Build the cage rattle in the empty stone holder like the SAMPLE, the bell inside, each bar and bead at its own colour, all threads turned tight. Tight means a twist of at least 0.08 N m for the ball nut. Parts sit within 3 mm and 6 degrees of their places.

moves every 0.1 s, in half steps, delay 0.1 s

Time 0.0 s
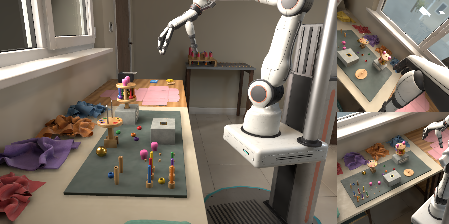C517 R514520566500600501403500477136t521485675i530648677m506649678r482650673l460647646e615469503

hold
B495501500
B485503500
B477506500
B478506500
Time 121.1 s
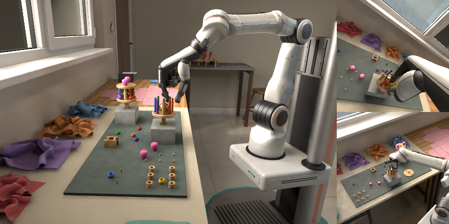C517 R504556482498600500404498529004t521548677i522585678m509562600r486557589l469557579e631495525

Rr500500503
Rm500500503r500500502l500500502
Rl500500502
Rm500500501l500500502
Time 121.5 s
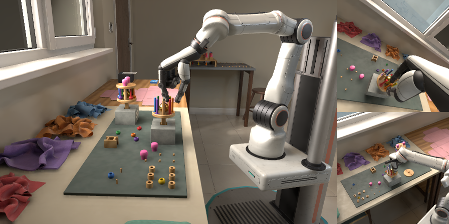C517 R504556482498600500404498529004t521548677i522585678m509562605r486557593l469557581e631495525

Rl500500502
Rl501499502
hold
Rl501499501
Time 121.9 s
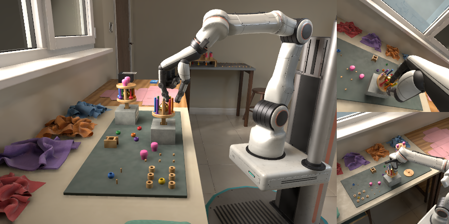C517 R504556482498600500404498529004t521548677i522585678m509562605r486557594l469556584e631495525

hold
hold
hold
R500486500
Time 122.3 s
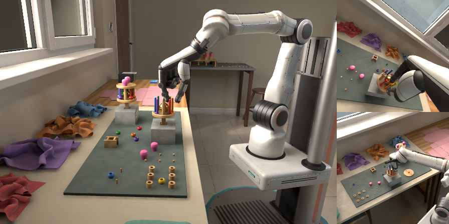C517 R504556482498600500404498529004t521548677i522585678m509562605r486557594l470556584e631495525

R500474500
R500468500
R501474502
R501484502
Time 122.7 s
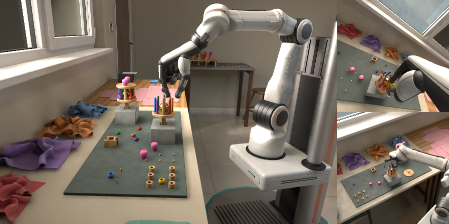C517 R504551482498600500405498530004t521548677i522585678m509562605r486557594l470556584e630495525

hold
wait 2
Rt501498501i500503501
Rt500485503i498519503
Rt500464503i498541502
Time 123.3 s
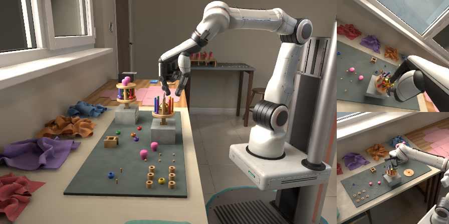C517 R505549482498600500404498530005t521547677i522586679m509562605r486557594l470556584e630495525

Rt500450500i499547499
Rt501459497i501536496
Rt500473495i501522495
hold
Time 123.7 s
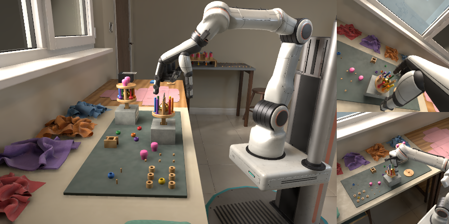C517 R505549482498600500404498530081t521497679i521637679m509562606r486557594l470556584e630495525

Rt500494498
hold
hold
hold
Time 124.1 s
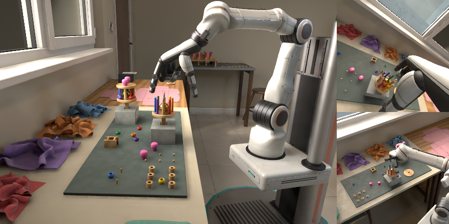C517 R505549482498600500404498530099t521484675i521648676m509562606r486557594l470556584e630495525

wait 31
R493490500498492501500t500509502i500491502
R486482500496484501500t500514502i500485502
R474478498496476501500t500516501i500484501
R463484496496470501500t500511500i500488500
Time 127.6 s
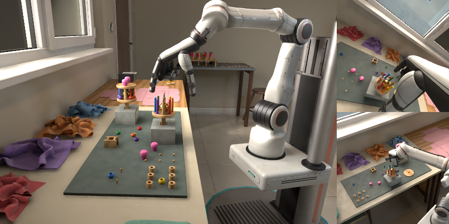C517 R503548481498600499403498524086t521493677i521638678m509562606r486557594l470556584e631495524

R453490495493466500500t500510500i500488500
R449496496493464500500t500512500i500487500
R446500495492462503500t500511500i500488500
R448506494491464501500t500510500i500488491
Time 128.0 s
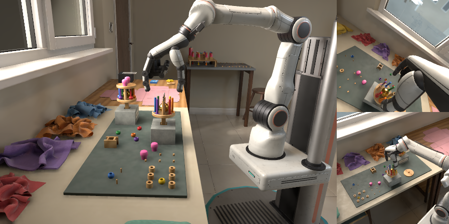C517 R494545480500600495400500500061t521509677i521620678m509562606r486557594l470556584e625494520

R451512494493464500500t500508498i501488484
R451518494493464500500t500509492i502489481
R451522494493464500500t501510484i502490488
R456528496492464498500t500506487i501490495
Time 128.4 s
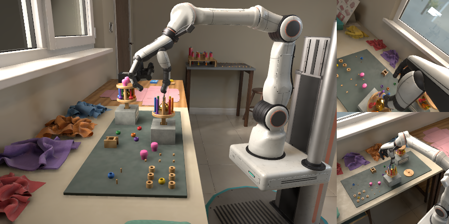C517 R483548478503600491404500472039t522522674i523602661m509562606r486557594l470556584e613493516

R461534495492464498500t500504490i501494499
R463538496492464498500t501507492i500495500
R471542496492464498500t502511494
R476546499493464497500t502510497i500498500
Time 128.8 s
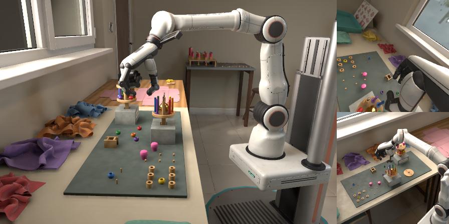C517 R474555477508599488415500447025t522531658i524593657m509562605r486557594l470556584e598494514

R483548499495464496500t500497501i501498499
R487550499495466496500t500499499i501496498m500500497r500500498l500500498
R494562499496474498500t501503499i500499500m500500501r499500500l500500501
R497574499496482498500t501504499i500499500m500500501l500500501
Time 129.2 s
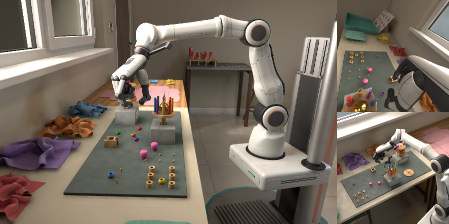C517 R470566476514598488433500426019t524536655i525590656m509562604r486557593l470556584e583498515

R501582502499492498500t500505499i500498499m500500498r500500498l501500498
R501582502t500501500i500501500m500501500r501500500l501500500
R503568501t500501501i499502501m500500501r500500501
R503548501t500500501m500500502l500500502
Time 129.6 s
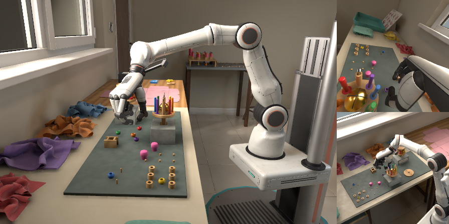C517 R470583476516598488439501421012t524542654i525589655m509562603r486557592l470556583e577500515

R501524502
hold
hold
hold
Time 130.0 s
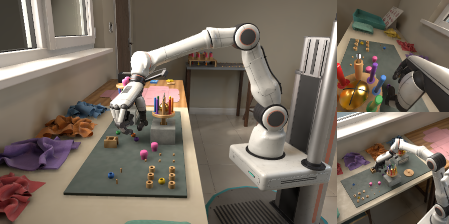C517 R470590476516598488439500421014t524542655i524591657m509562605r486557594l470556585e576501515

hold
R503514501
R504528499
R503534501
R501528502
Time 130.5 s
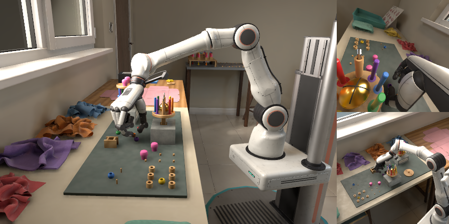C517 R470593476516598488439501421014t524542655i524591657m509562605r486557594l470556585e575501515

R503516501
R503504501
hold
Rt500504500i500497500
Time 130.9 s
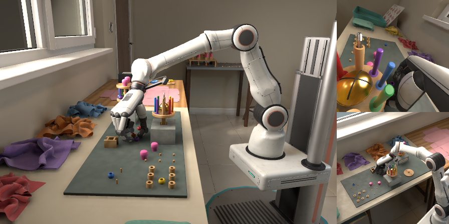C517 R470597476516598488439501421014t524542655i524591657m509562605r486557594l470556585e574501515

Rt500506500i501495500
Ri501495500
Ri501495500
Rt500502500i500495500
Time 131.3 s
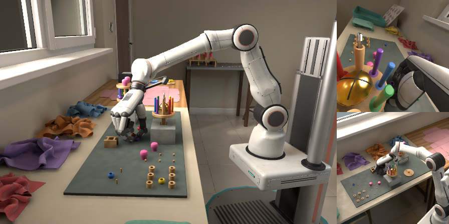C517 R470597476516598488439500421006t524547655i525587657m509562605r486557594l470556585e574501515

Rt500502500i500495500
Rt500503500i500495500
Rt500504500i501495500
Rt500500499i500499499
